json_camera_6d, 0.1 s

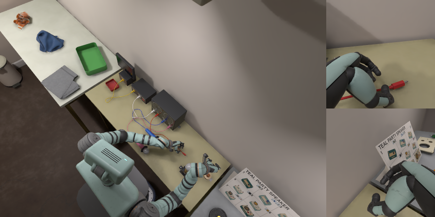R 310 330 1176, 24 -26 94, 83 56 -6, 13, tips 14 21 90, 14 58 92, 5 36 63. L 140 321 1465, 47 77 42, -64 63 -43, 14, tips 14 -21 90, 14 -58 91, 5 -36 62. Base. Camera 1464, 6 -48 -88
{"right": {"position": [0.310, 0.330, 1.176], "rotation": [0.512, -0.787, -0.345, 0.825, 0.562, -0.056], "gripper": 0.013, "thumb": [0.014, 0.021, 0.090], "index": [0.014, 0.058, 0.092], "middle": [0.005, 0.036, 0.063]}, "left": {"position": [0.140, 0.321, 1.465], "rotation": [0.602, 0.067, -0.796, -0.645, 0.629, -0.435], "gripper": 0.014, "thumb": [0.014, -0.021, 0.090], "index": [0.014, -0.058, 0.091], "middle": [0.005, -0.036, 0.062]}, "base": [0.000, 0.000, 0.000]}

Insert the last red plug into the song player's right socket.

{"right": {"position": [0.310, 0.330, 1.176], "rotation": [0.512, -0.787, -0.345, 0.825, 0.562, -0.057], "gripper": 0.014, "thumb": [0.013, 0.021, 0.090], "index": [0.014, 0.058, 0.092], "middle": [0.005, 0.036, 0.062]}, "left": {"position": [0.144, 0.326, 1.467], "rotation": [0.603, 0.067, -0.795, -0.644, 0.629, -0.435], "gripper": 0.014, "thumb": [0.015, -0.021, 0.090], "index": [0.014, -0.058, 0.091], "middle": [0.005, -0.036, 0.062]}, "base": [0.000, 0.000, 0.000]}
